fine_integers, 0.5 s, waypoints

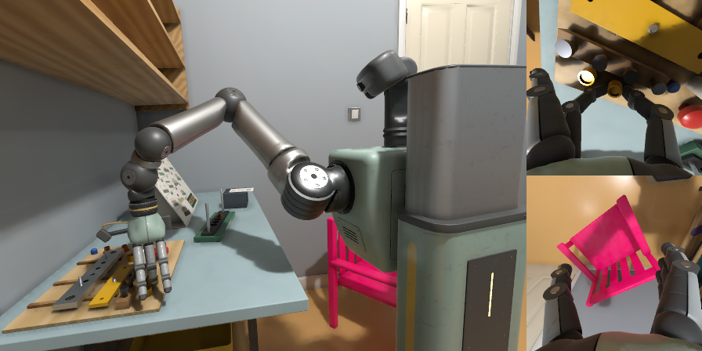R 485 -429 134, 0 0 -100, 0 100 0, 126, tips 0 -75 145, 23 74 147, 0 74 147, -23 74 147. L 133 604 30, -6 -1 -100, 98 19 -6, 18, tips 0 20 145, 23 -94 136, 0 -16 146, -23 -95 136. Base. Camera -491 492 338, 95 -26 -15, -27 -96 -6
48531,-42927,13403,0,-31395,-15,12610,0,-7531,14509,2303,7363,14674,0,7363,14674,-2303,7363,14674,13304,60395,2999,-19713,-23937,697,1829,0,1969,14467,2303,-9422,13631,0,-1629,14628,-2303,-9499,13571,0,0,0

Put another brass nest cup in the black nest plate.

48528,-42914,13411,0,-31405,-19,12610,0,-7528,14510,2303,7360,14675,0,7360,14675,-2303,7360,14675,14784,59604,5474,-19248,-24316,731,381,0,1492,14306,2303,-9398,13632,0,-961,14406,-2303,-8990,13917,1,-1,0
